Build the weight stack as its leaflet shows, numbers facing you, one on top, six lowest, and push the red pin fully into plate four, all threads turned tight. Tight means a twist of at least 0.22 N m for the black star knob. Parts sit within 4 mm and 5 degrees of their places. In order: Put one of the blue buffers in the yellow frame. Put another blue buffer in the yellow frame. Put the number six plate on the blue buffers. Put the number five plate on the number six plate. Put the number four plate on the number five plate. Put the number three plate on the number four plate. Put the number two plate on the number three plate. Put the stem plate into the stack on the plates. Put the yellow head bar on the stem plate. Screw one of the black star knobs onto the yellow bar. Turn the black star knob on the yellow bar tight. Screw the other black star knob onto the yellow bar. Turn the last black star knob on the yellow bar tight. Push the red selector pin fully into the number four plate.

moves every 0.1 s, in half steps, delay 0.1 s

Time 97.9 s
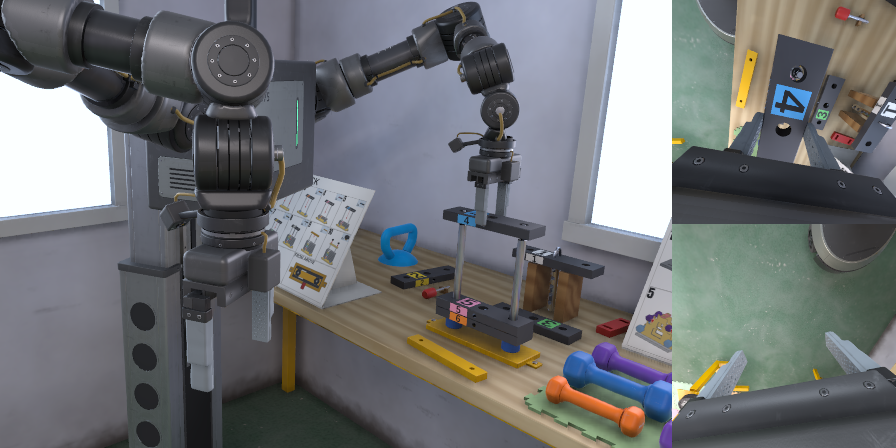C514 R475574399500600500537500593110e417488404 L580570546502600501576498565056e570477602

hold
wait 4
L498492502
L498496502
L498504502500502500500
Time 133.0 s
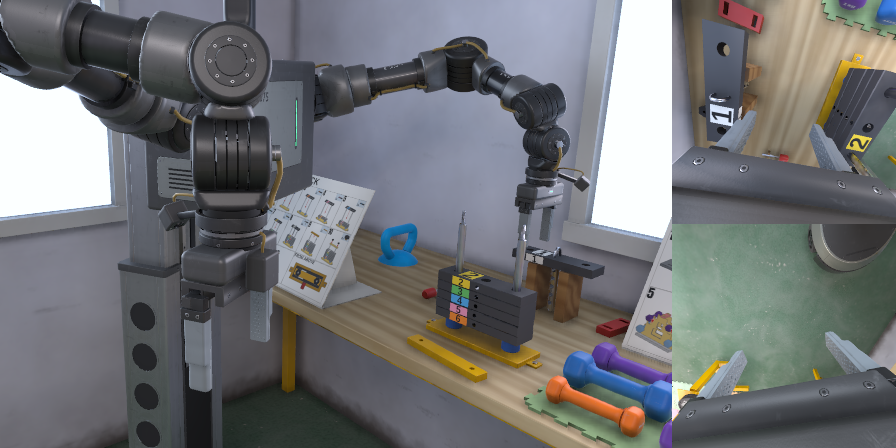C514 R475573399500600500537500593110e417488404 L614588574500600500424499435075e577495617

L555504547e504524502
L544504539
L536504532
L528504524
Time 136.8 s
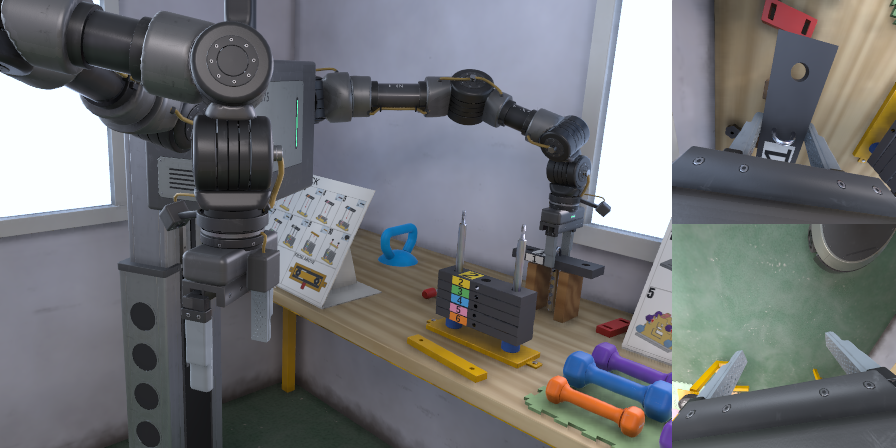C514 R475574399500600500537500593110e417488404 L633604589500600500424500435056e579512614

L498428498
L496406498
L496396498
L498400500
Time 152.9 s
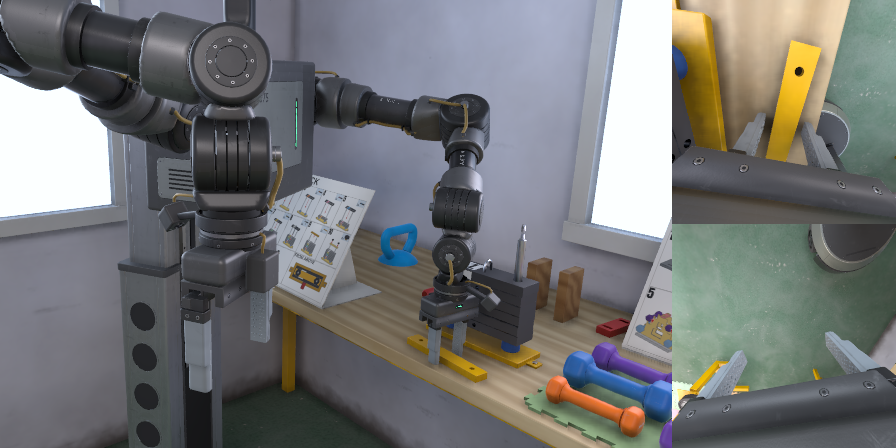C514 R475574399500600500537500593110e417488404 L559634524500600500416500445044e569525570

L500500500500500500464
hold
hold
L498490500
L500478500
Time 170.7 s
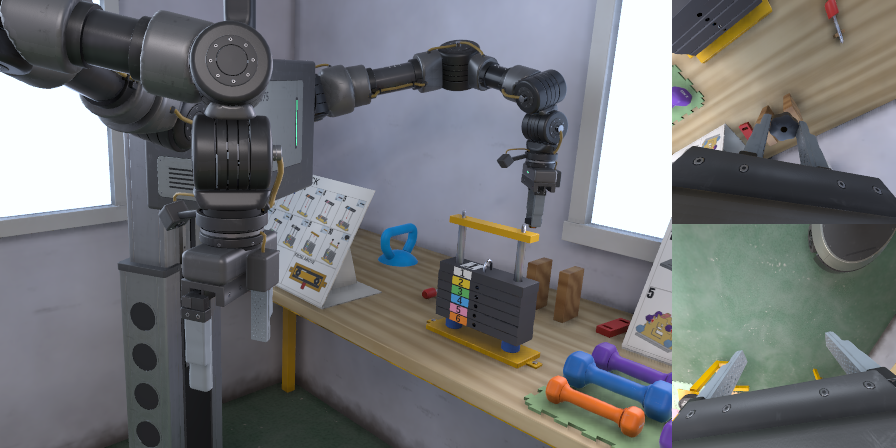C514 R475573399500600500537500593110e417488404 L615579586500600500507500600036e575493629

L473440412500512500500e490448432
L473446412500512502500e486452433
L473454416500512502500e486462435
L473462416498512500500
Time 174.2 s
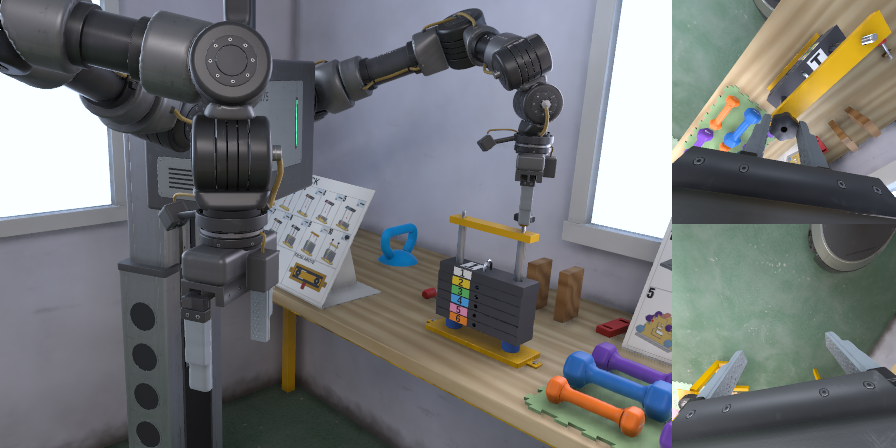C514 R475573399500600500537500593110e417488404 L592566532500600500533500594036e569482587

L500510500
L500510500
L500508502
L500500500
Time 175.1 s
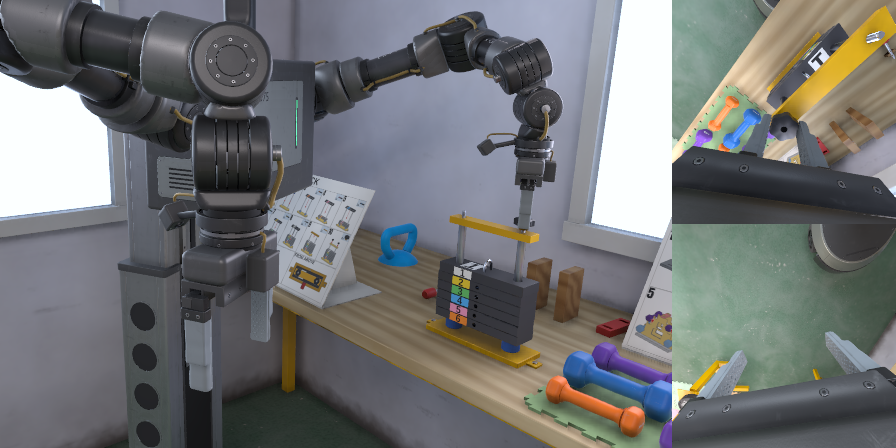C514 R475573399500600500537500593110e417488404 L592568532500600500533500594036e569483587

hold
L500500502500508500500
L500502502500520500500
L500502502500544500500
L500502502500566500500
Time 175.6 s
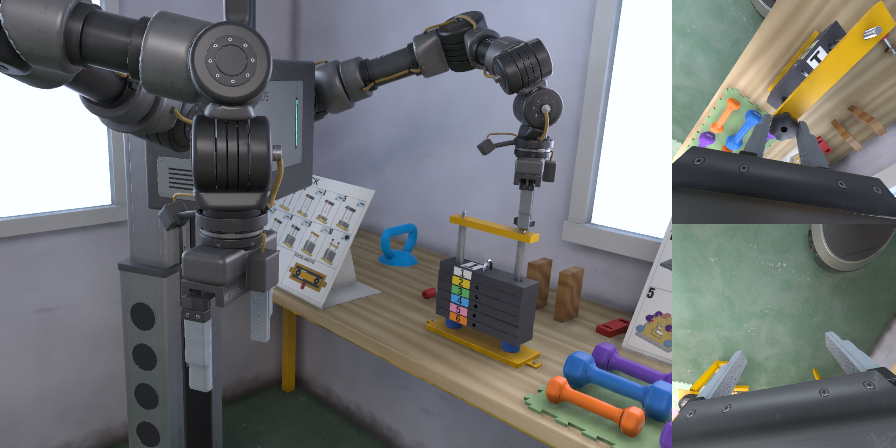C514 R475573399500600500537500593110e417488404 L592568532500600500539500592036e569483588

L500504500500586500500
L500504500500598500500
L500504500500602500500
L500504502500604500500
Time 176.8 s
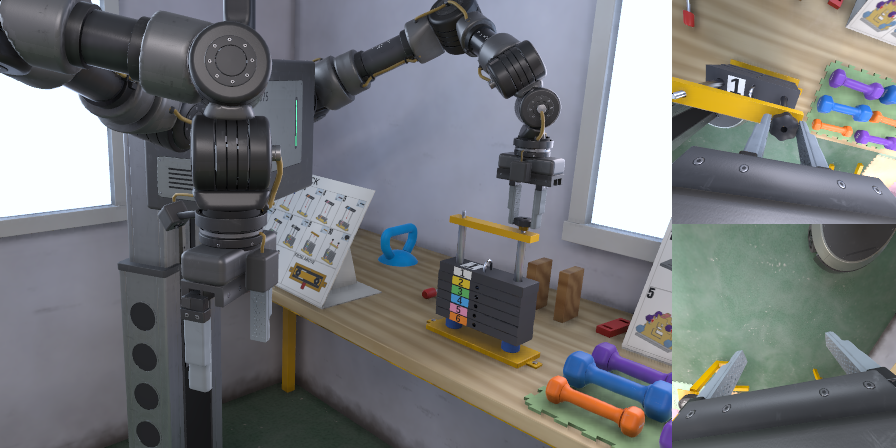C514 R475574399500600500537500593110e417488404 L592568532500600500561500421036e564473585

L500504502500606500500
L500502502502604500500
L500502502500604498500
L500504502500604500500
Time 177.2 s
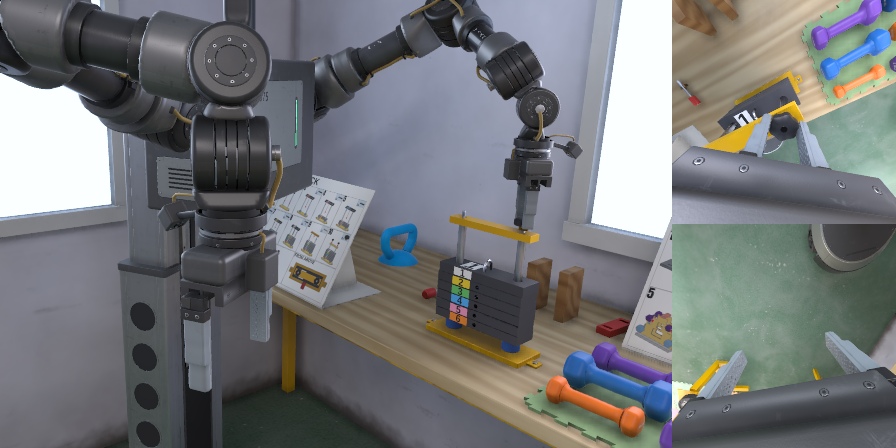C514 R475573399500600500537500593110e417488404 L592568532500600500489500401036e561470583

L500504502502604500500
L500504502500602500500
L500502502500604500500
L500504502502604498500
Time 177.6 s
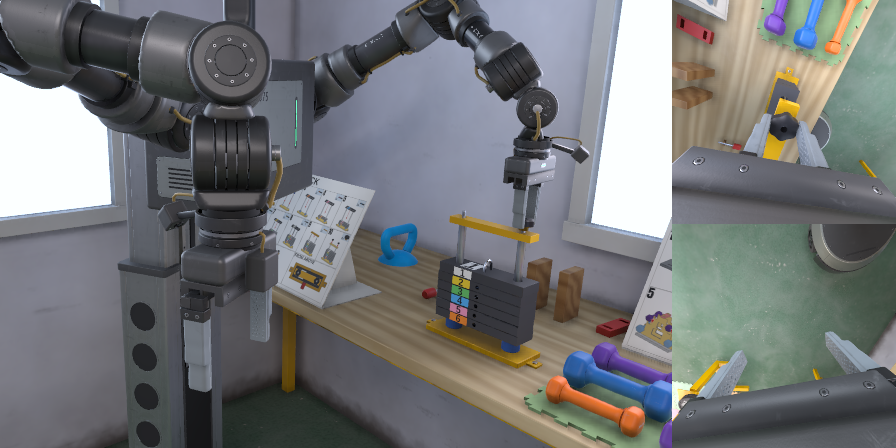C514 R475573399500600500537500593110e417488404 L592568532500600499424500435036e558467580

L500504502502604500500
L500502502500604500500
L500502502500604500500
L500504502502604500500
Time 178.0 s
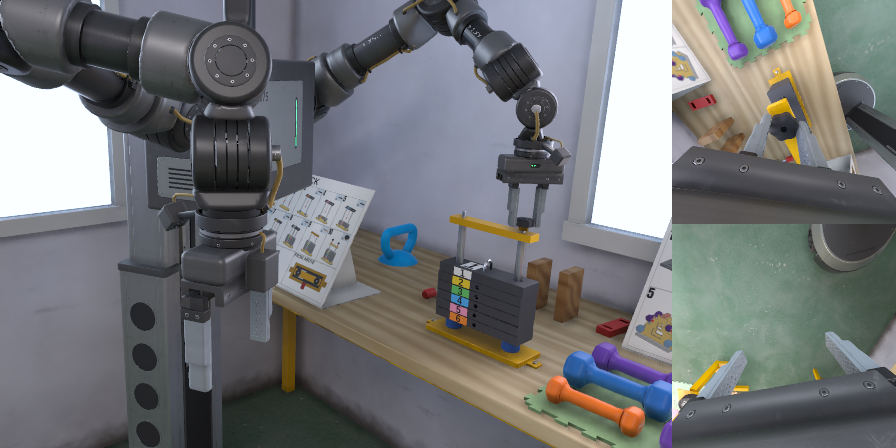C514 R475573399500600500537500593110e417488404 L592568532500600499400500505036e556466579

L500504502500602498500
L500502502500604500500
L500502502500602500500
L500502502500590500500
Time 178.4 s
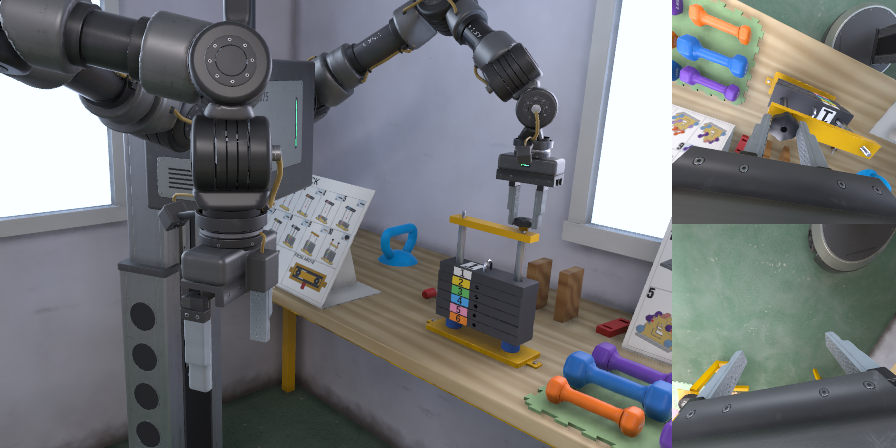C514 R475573399500600500537500593110e417488404 L592568532500600500431500572036e556466579

L500502502500570498500
L500502502500536498500
hold
L500502502500500500500
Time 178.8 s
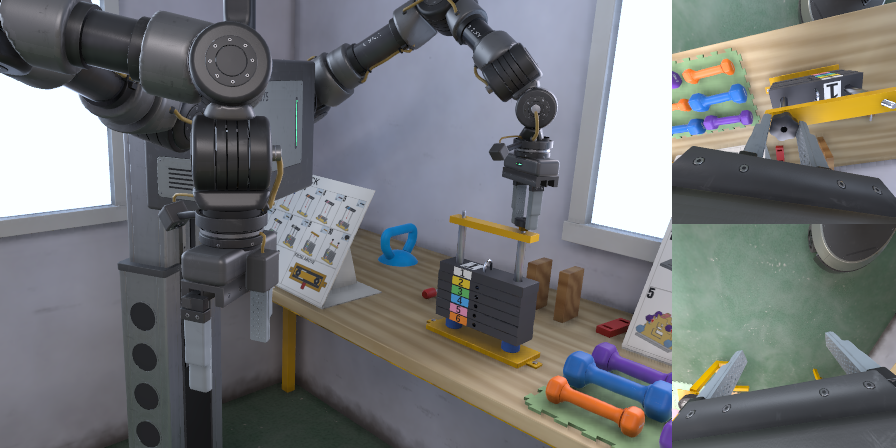C514 R475574399500600500537500593110e417488404 L592568532500600500473500596036e556465579

hold
hold
L500504502500488500511e513512509
L500504500500474500500e521520517
L500504500500450500500e532534526
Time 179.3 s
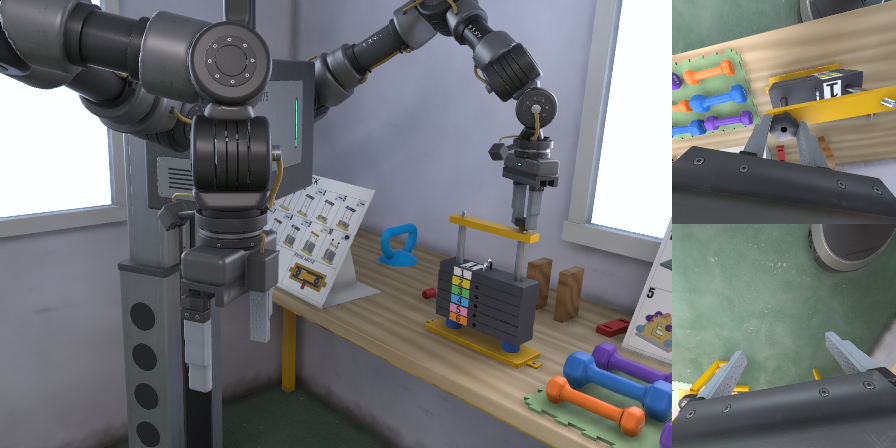C514 R475574399500600500537500593110e417488404 L592568532500600500472500596036e557466580

L500502500500430500500e540546532
L500500502500410500500e538548528
L500498502500398500500
L500500500500390500500
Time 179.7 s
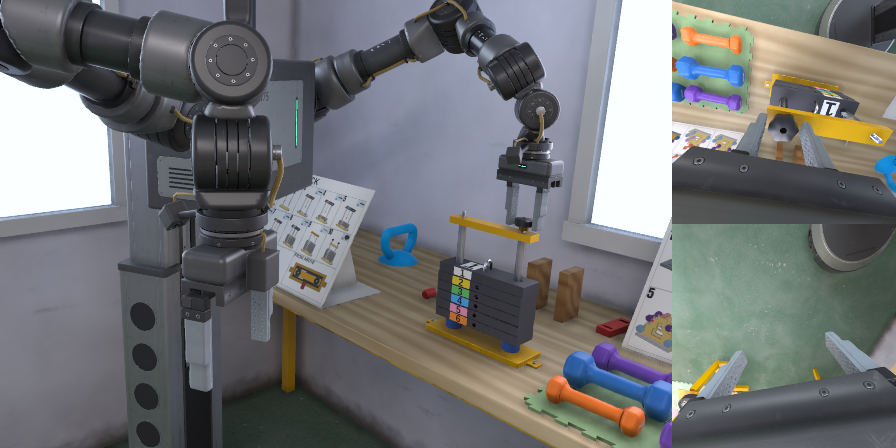C514 R475573399500600500537500593110e417488404 L592568532500600500431500573047e564474585

L500500498500388500500
L500500500500390500500
L500500500500390500500e508516506
L500500500500392500500
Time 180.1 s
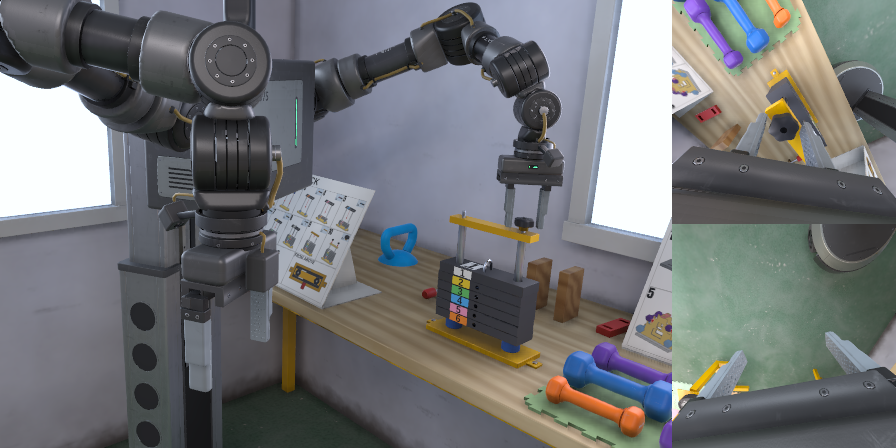C514 R475573399500600500537500593110e417488404 L592568532500600500400500501047e568480587

L500500500500390500500
L500500502500390500500e502506502
L498500502500390500500e498496500
L498498500500390500500e498496498
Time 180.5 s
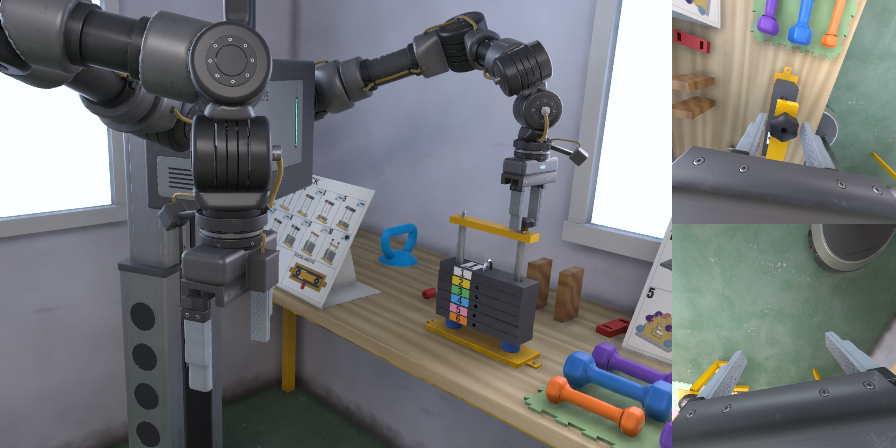C514 R475574399500600500537500593110e417488404 L592569532500600500429500429047e569483588

L498500500500390500500e500498498
L500500500500390500500e500500500
L500500500500390500500e502504500
L500500500500390500500e500502500
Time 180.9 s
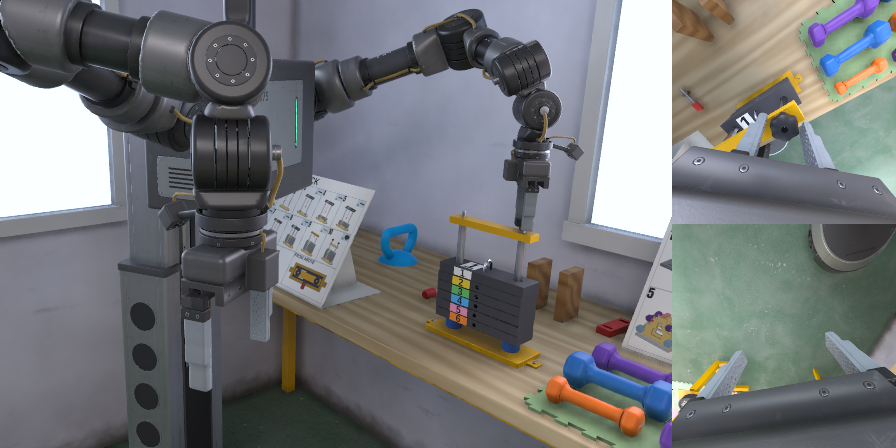C514 R475573399500600500537500593110e417488404 L592568532500600500501500400047e569482588

L500500502500390500500e500500500
L500500500500390500500e498496500
L500500500500390500500e498496500
L500500500500392500500e498498500
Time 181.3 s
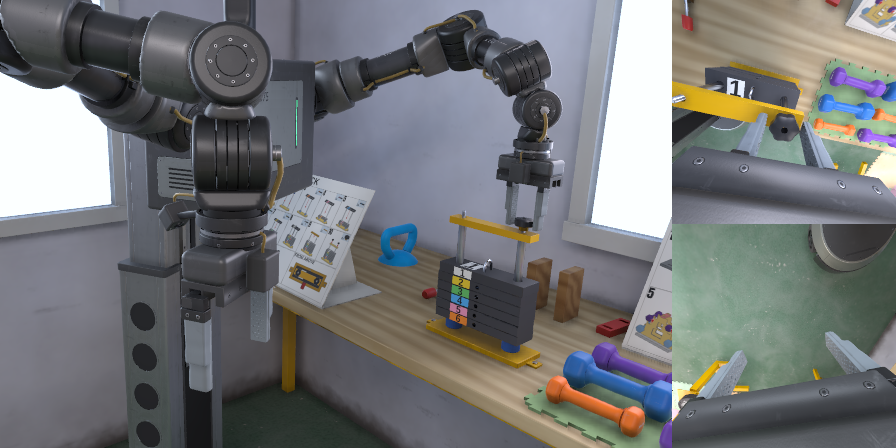C514 R475573399500600500537500593110e417488404 L592568532500600500573500432047e569482588

L500500500500390500500e502504502
L500500500500390500500e500500502
L500500502500390500500e500500500
L500500502500388500500e500500502
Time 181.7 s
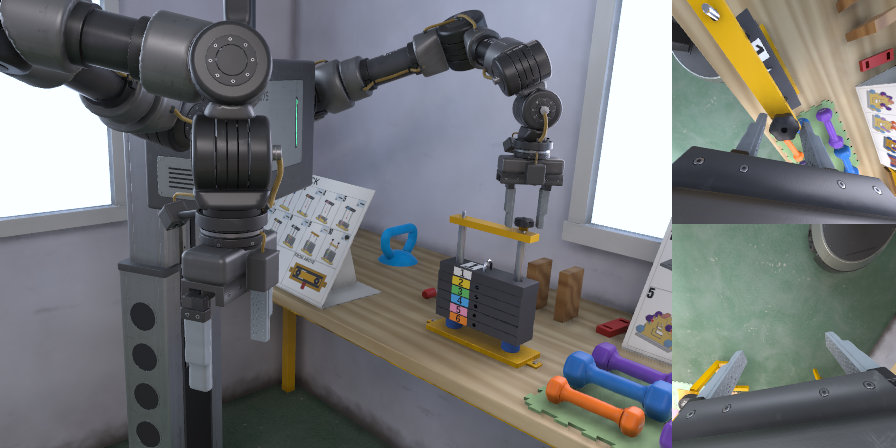C514 R475573399500600500537500593110e417488404 L592568532500600500600500504047e569482587

L500500500500392500500e500500502
L500500500500404500500e500500500
L498500500500422500483
L500500500500464500500
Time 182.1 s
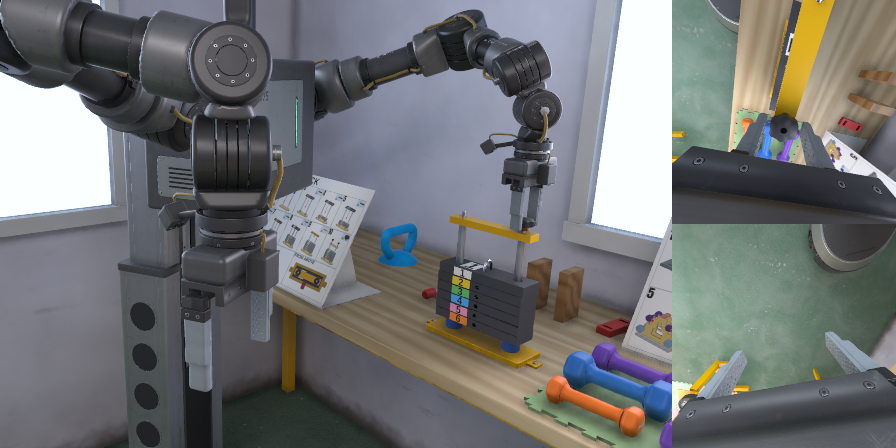C514 R475573399500600500537500593110e417488404 L592568532500600500569500572047e569483587

L500500500500506500500
L500498500500546500500
L500498500500572500500e490480499
L500498500500594500500
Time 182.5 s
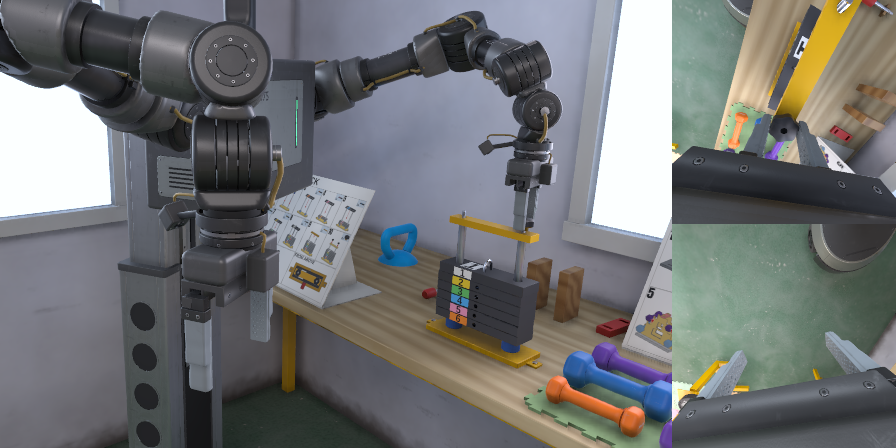C514 R475573399500600500537500593110e417488404 L592568532500600500567500574036e569483587

L500498500500606500491
L500498500500612500500e488476495
L500498500500614500500
L500498500500616500500e492486496
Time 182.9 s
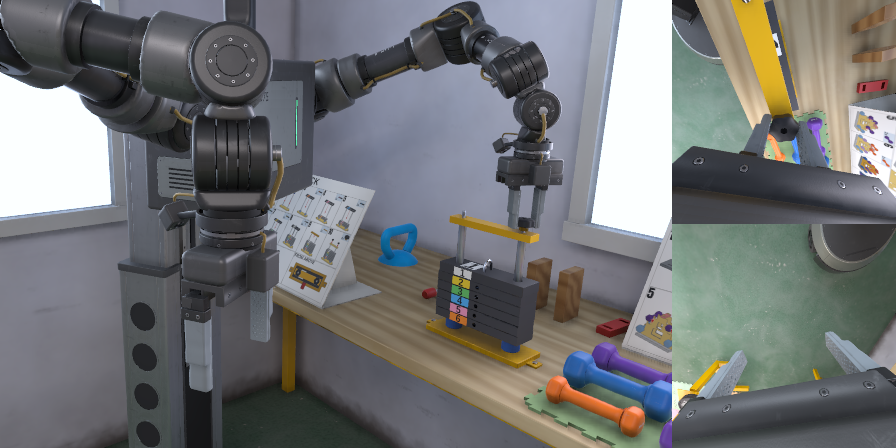C514 R475573399500600500537500593110e417488404 L592569532500600500599500510036e567478586

L500498500500614500500e498496500
L498498500500616500500
L498498500500616500500e498496498
L498498500502614500500e500500498
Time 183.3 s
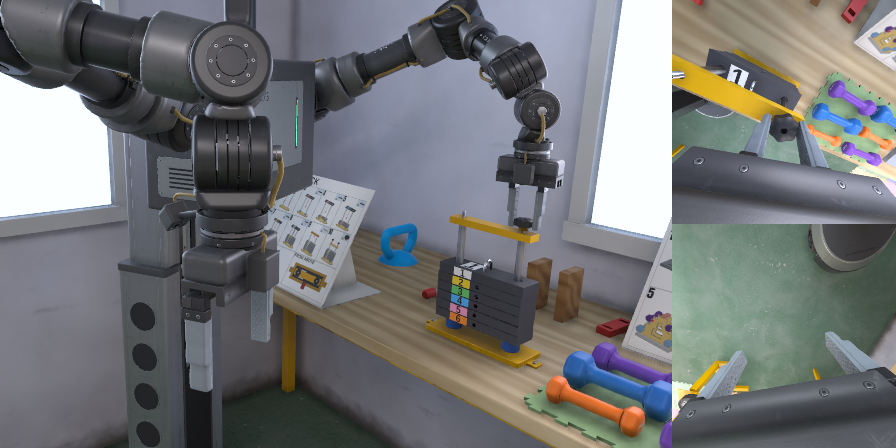C514 R475573399500600500537500593110e417488404 L592569532500600500574499433036e565476586

L498498500502616500500e500502500
L498498500500616500500e500502500
L498498502502616500500e498500498
L498498502502616500500e498498498
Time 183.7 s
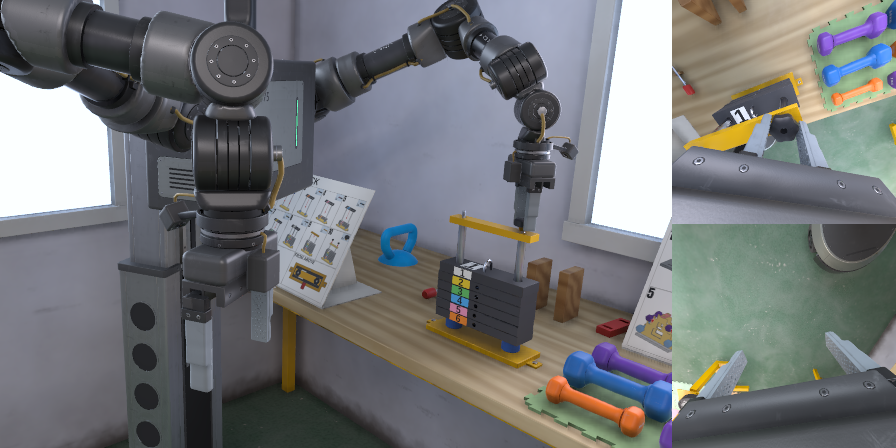C514 R475574399500600500537500593110e417488404 L592569532500600499501499400036e566476586

L498498502500614500500e500498498
L498498502502614500500e500498498
L498498502502616500500e500500498
L498498502500614500500e500500500
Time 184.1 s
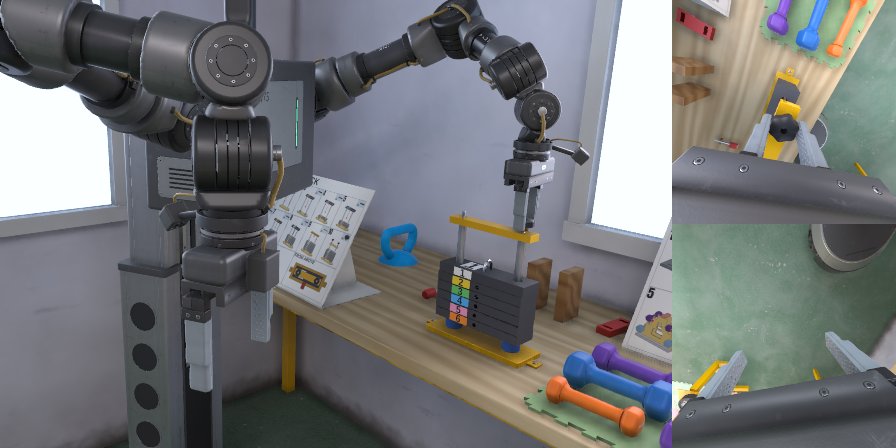C514 R475573399500600500537500593110e417488404 L592569532500600500426500432036e566476586

L498498502500614500500e496496498
L498498502500616498500e498496498
L500498502500616498500e502502502
L500498502500616498500e500498500
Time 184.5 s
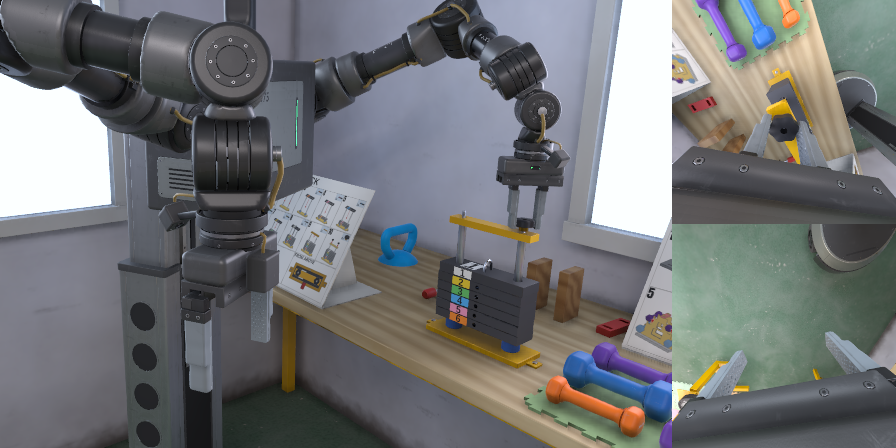C514 R475574399500600500537500593110e417488404 L592569532500600500400500508036e565476586

L500496502500616498500e500500500
L500496502500616498500
L500496502500614500500
L500496502500600498500
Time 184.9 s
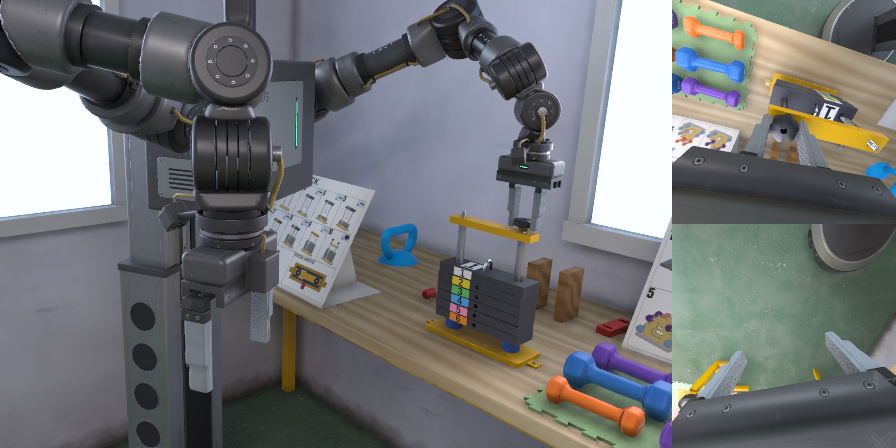C514 R475574399500600500537500593110e417488404 L592569532500600500440500580036e565476585

L500496502500584498500
L500496502500550500500
L500496502500518500500
hold
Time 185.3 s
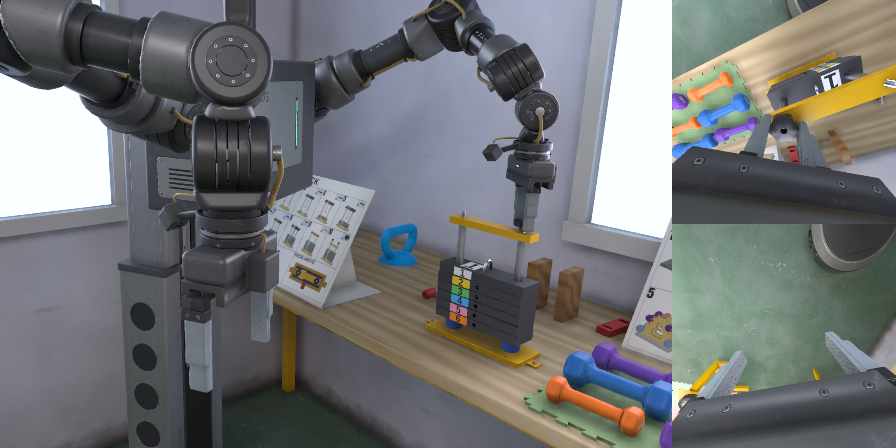C514 R475574399500600500537500593110e417488404 L592569532500600500494500600036e563472584

hold
L500494502500488500512
L500492502500474500500
L500494502500452500500
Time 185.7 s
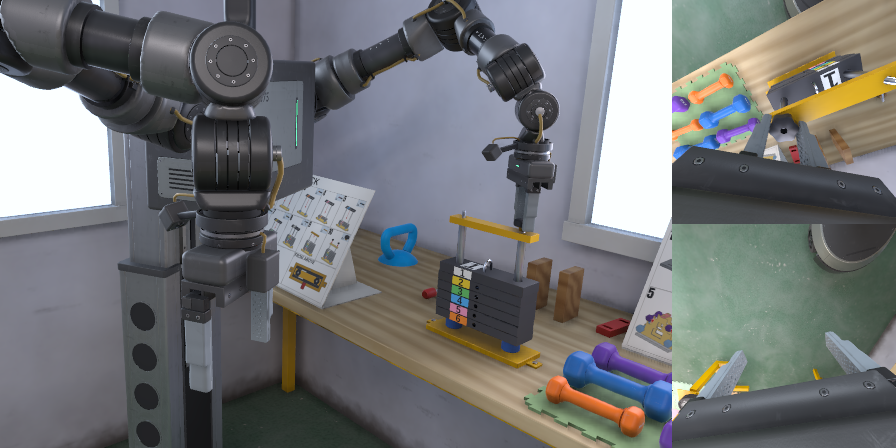C514 R475574399500600500537500593110e417488404 L592569532500600500492500600040e563472584

L498500500500430500500
L500502500500408500500
L500502500500394500500
L500500500500388500500
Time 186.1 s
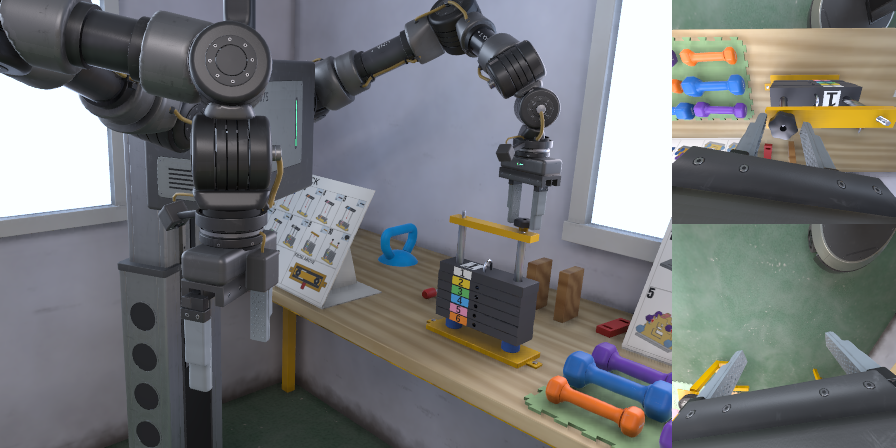C514 R475573399500600500537500593110e417488404 L592568532500600500447500585048e565475585

L498500500500388500500
L500500500500386500500
L500500500500386500500
L500500500500388500500
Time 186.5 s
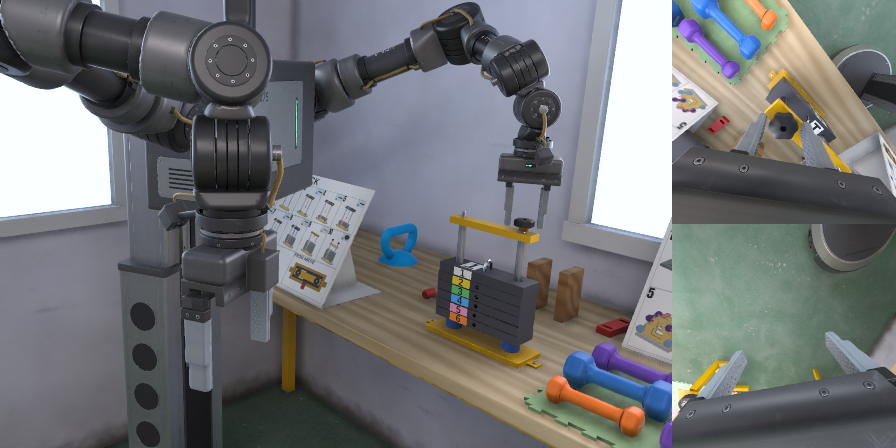C514 R475573399500600500537500593110e417488404 L592568532500600500402500519048e568480587

L500500502500386500500e504506504
L500500502500386500500e498494502
L498498500500388498500e498496500
L498500500500388498500e500500500
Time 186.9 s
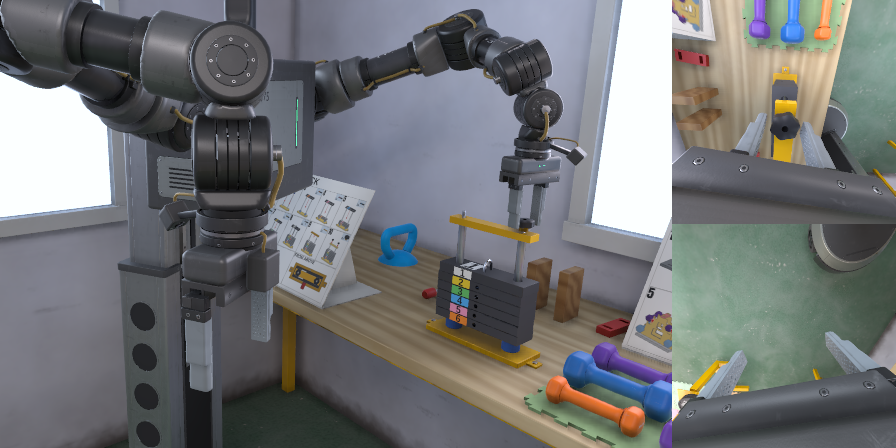C514 R475573399500600500537500593110e417488404 L592568532500600500420500441048e569482587

L500500500500386500500e500500502
L500500500498384500500e500498500
L500500500500386500500e500502502
L500500502500386500500e500500500
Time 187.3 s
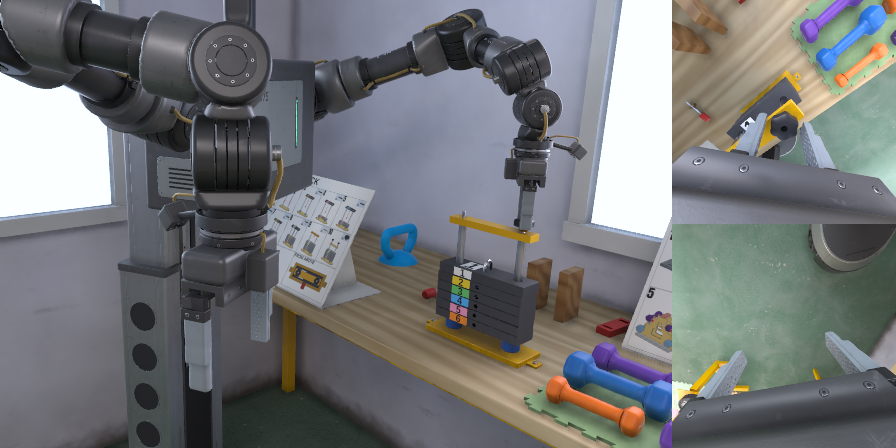C514 R475574399500600500537500593110e417488404 L592568532500600500488500401048e569482588

L500500500500388500500e498498500
L500500500500386500500e500500500
L498500500500386500500e500500500
L500500500498386500500e500500502
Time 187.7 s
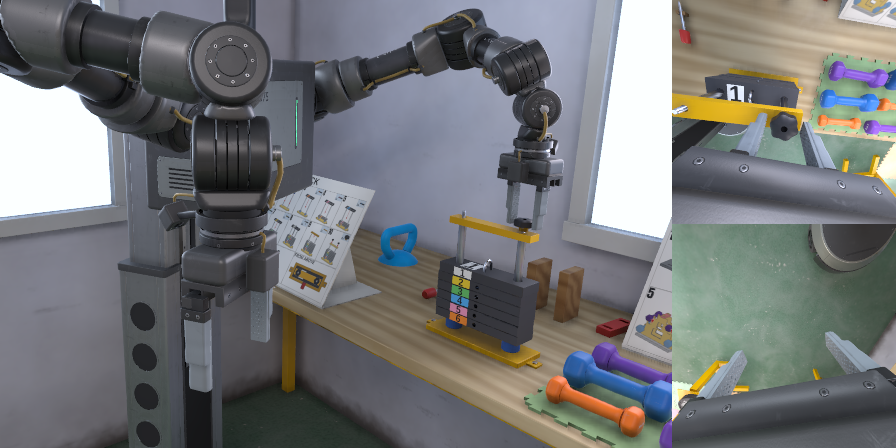C514 R475573399500600500537500593110e417488404 L592568532500600500565500424048e569482587

L500500502498388500500e500498500
L500498502500386500500e502504500
L500498500500384500500e500502498
L500502500500386500500e498498498
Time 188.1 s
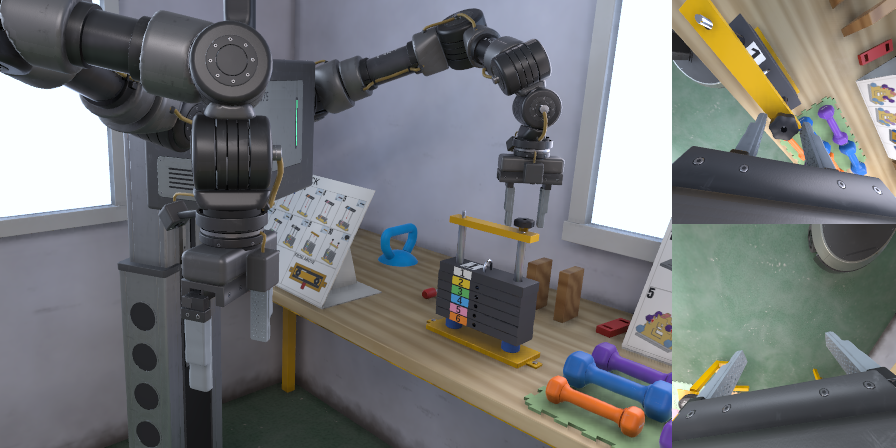C514 R475573399500600500537500593110e417488404 L592568532501600500600499497048e569482588

L500500500500388500500e498496500
L498500500500400500500
L498500500498418500483e500498502
L500500502498462500500
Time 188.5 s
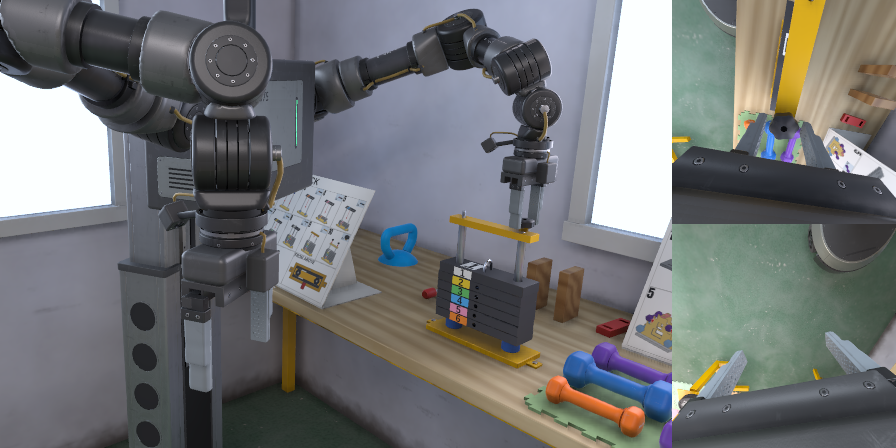C514 R475573399500600500537500593110e417488404 L592568532501600500573499568048e569483587

L500498500500506500500
L500500500500544500500
L500500500500570500500
L500500500500594500500e488478493
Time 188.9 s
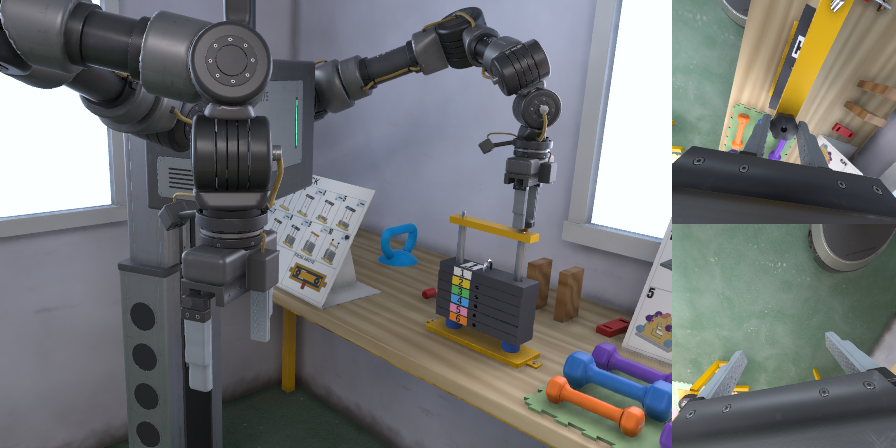C514 R475573399500600500537500593110e417488404 L592568532500600500570500571037e568481588

L500500500500610500500
L500500500500616500490
L500500500502614500500e492486493
L500500500502614500500
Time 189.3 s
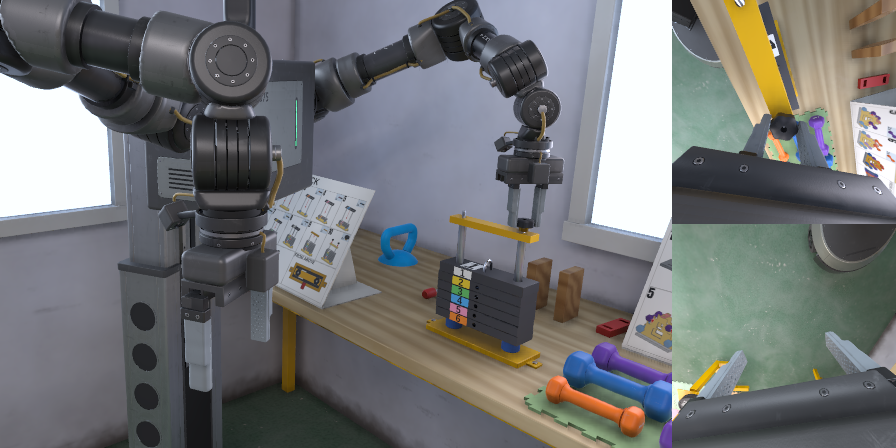C514 R475573399500600500537500593110e417488404 L592568532500600499600500505036e566477586

L500498500500614500500e498496498
L498498500500616500500e504506502
L498498500500614500500
L498498500500614500500e498498498
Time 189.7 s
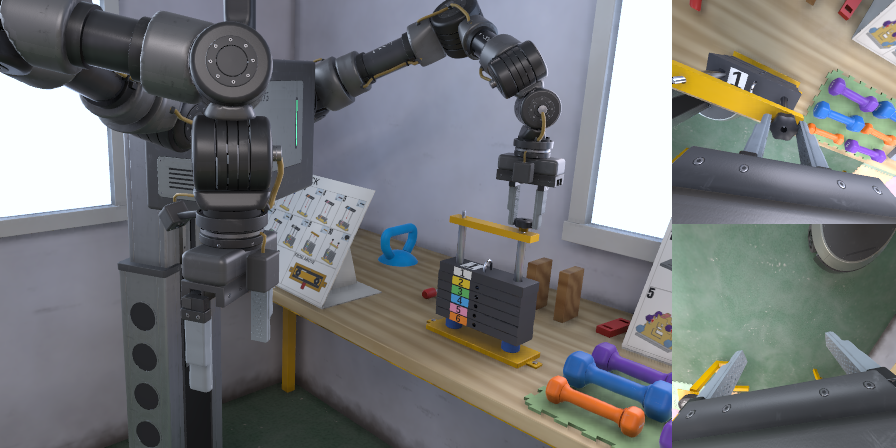C514 R475574399500600500537500593110e417488404 L592568532500600500571500430036e565476586

L498498500500616498500e500500500
L498498500500616500500e502502502
L498498500500616500500e502502500
L498498502500616500500e500500500
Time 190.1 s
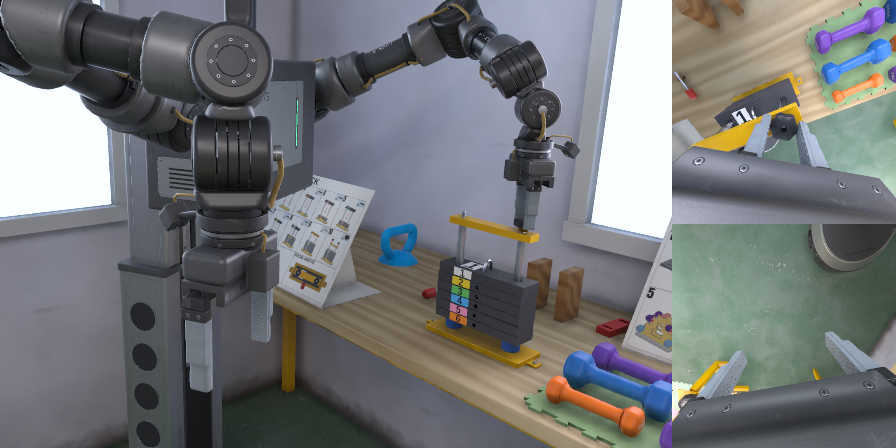C514 R475573399500600500537500593110e417488404 L592568532500600500496500400036e565476586

L498498502500616500500e498498498
L498498502500614500500e500500500
L498498502500614500500
L498498502500614498500e500498498
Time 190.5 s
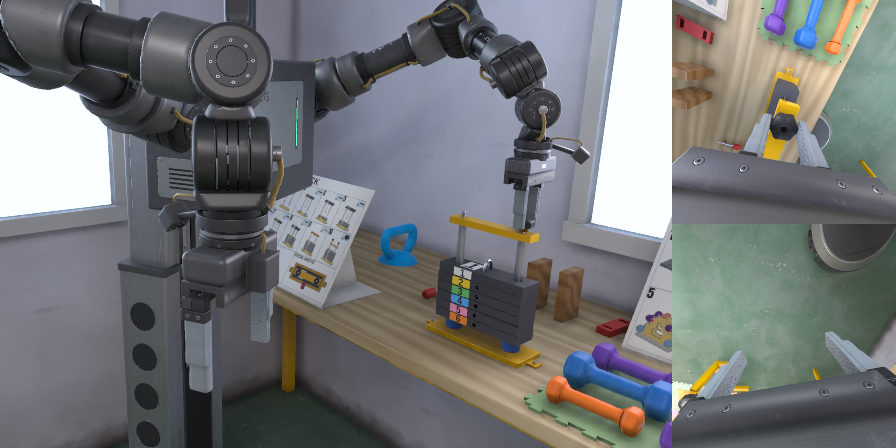C514 R475574399500600500537500593110e417488404 L592568532500600500423500436036e565476586

L498498502500616498500e504504502
L498498502500614500500e502502502
L500498502500616498500e498498500
L500498502500614498500e500500502
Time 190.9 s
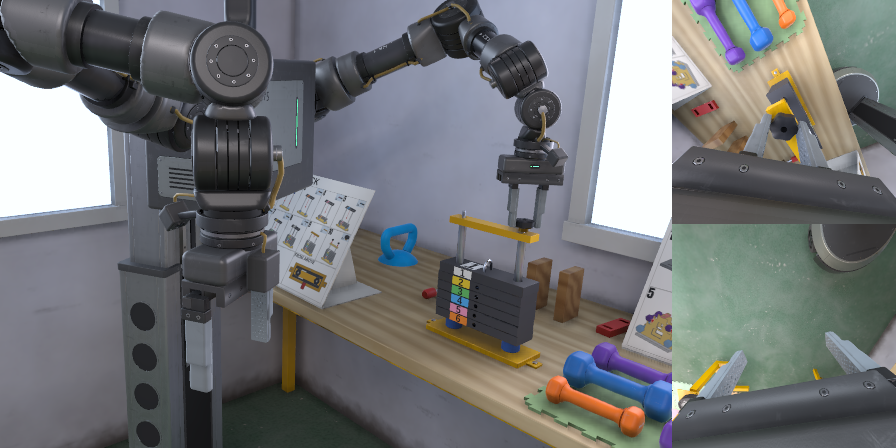C514 R475573399500600500537500593110e417488404 L592568532500600500401500514036e565476586

L500498502500616498500
L500498502500614498500
L500498502500614498500
L500498502500602498500
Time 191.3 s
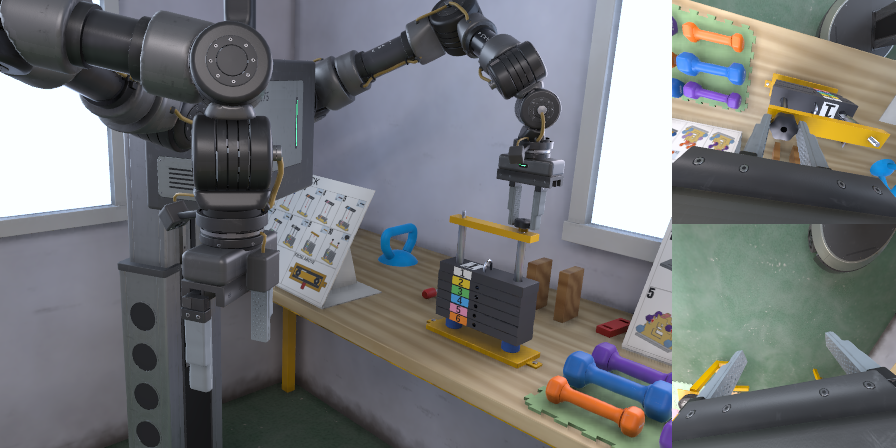C514 R475573399500600500537500593110e417488404 L592568532500600500443500582036e564474585

L500498502500584498500
L500498502500550498500
hold
hold
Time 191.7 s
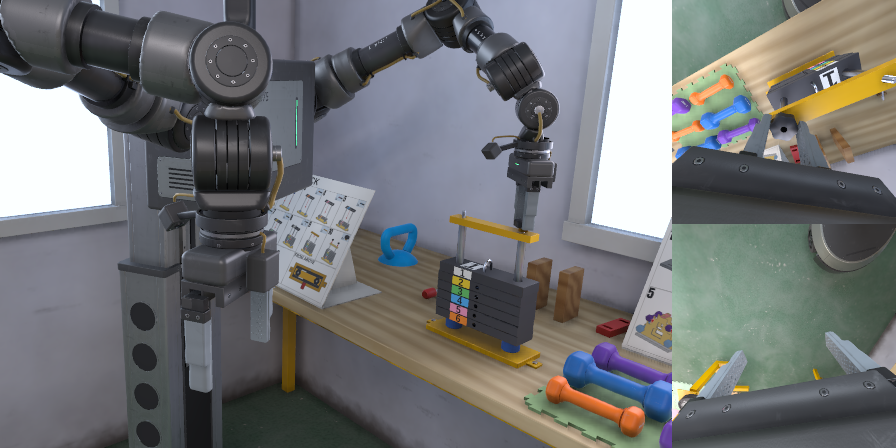C514 R475574399500600500537500593110e417488404 L592568532500600500498500600036e562471583

hold
L500498502500488500511
L500500502500474500500
L500500502500452500500
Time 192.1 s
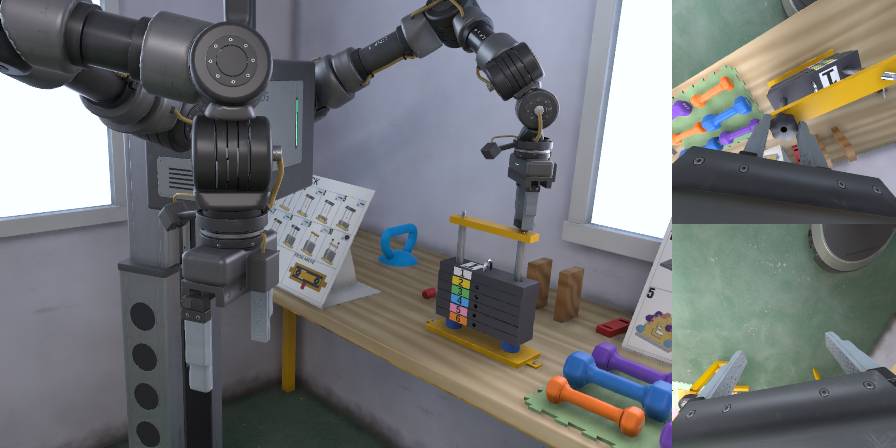C514 R475574399500600500537500593110e417488404 L592568532500600500497500600036e562471583

L500500500500430500500
L502500500500410500500
L500500500500394500500
L500502500500388500500
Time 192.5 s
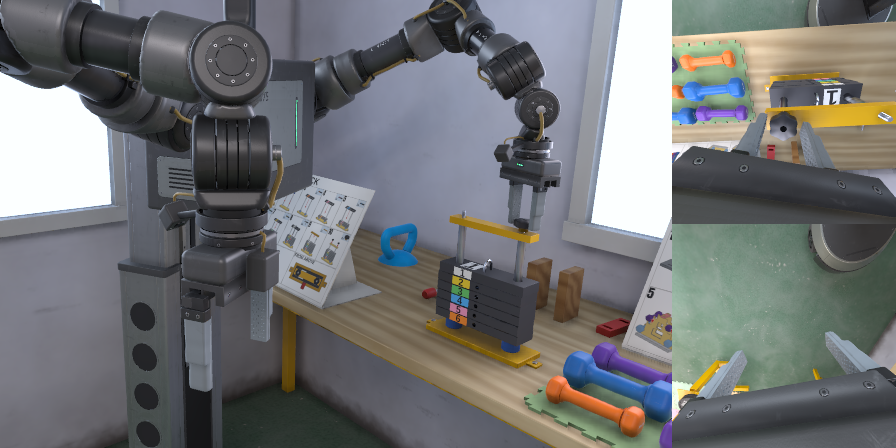C514 R475573399500600500537500593110e417488404 L592568532500600500451500587047e564474584

L500500500500386498500
L500500500500386498500
L500500500500384500500
L500500500498386500500
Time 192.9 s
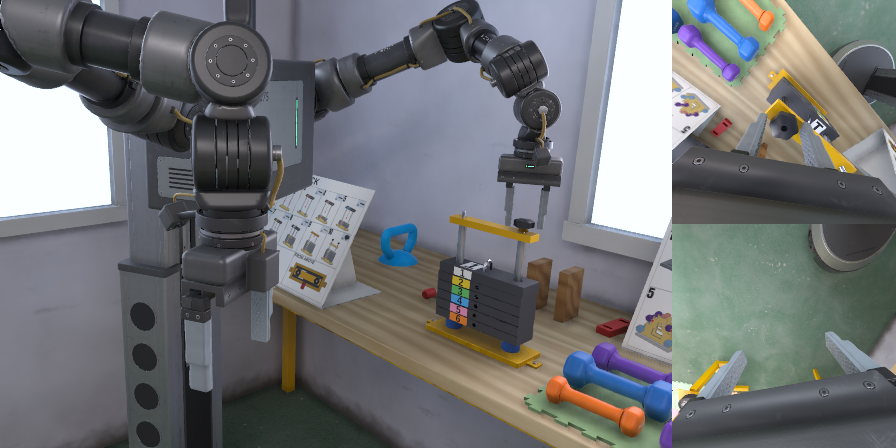C514 R475573399500600500537500593110e417488404 L592568532501600500403501524047e567479586

L500500500498388500500e508516507
L500500502500388500500e502504502
L498500500500386500500e500500498
L498500500500386500500
